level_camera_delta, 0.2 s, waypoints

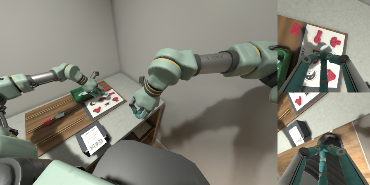R -3 339 241, -31 95 8, 92 32 -23, 0, tips 0 -9 147, 5 3 146, -8 1 147. L -265 455 492, 41 88 25, 91 -39 -13, 0, tips 0 8 145, 5 -3 146, -5 -3 145. Base. Camera 539, 0 67 74, 100 0 0

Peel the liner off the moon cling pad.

R500499501500500500500t500505498i497498498m505499497 L516512469500541500528t500478486i472516475m528516476 B500500500
